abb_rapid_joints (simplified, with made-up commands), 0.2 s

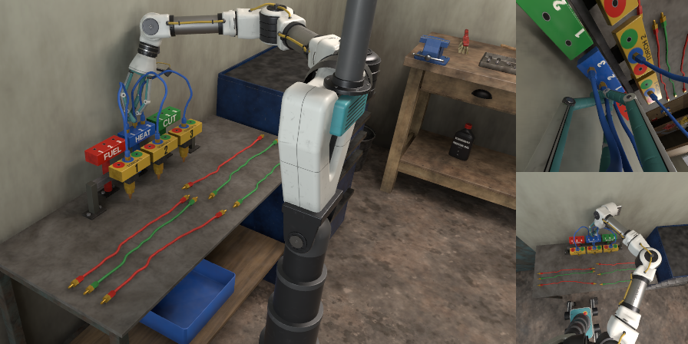R joints 91 40 -96 75 108 -70 -84, 704 -203 203, 7 36 -93, -43 85 30, 18, tips 0 9 197, -4 -18 194, 16 8 196. Torso joints 436. Base. Camera -289 876 929, 38 -76 -53, -87 -49 8
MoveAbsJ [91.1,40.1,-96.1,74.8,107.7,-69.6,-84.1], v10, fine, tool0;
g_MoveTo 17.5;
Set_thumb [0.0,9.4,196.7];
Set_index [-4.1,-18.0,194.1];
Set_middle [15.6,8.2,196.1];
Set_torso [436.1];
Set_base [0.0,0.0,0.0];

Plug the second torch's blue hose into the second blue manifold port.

MoveAbsJ [90.4,40.1,-96.3,74.6,107.6,-69.0,-84.4], v40, fine, tool0;
g_MoveTo 2.7;
Set_thumb [0.0,2.7,199.5];
Set_index [-1.2,-0.5,199.6];
Set_middle [2.7,-2.0,198.9];
Set_base [-0.1,0.1,0.0];
